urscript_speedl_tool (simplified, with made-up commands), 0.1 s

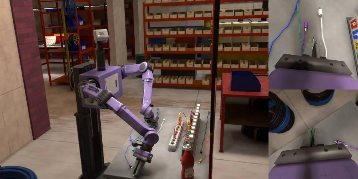R -29 840 1256, -43 76 -48, -74 0 67, 13. L 121 840 1869, 33 77 55, 86 0 -52, 13. Base. Camera 859, -1 29 96, 100 5 0

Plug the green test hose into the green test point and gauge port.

right: speedl(in_tool([0.042, -0.033, -0.134, 0.00, -0.27, 0.18]), a=5)
right: rq_move(254)
left: speedl(in_tool([0.045, 0.031, -0.076, -0.02, -0.20, -0.30]), a=5)
left: rq_move(254)
set_base([0.000, 0.000, 0.00])
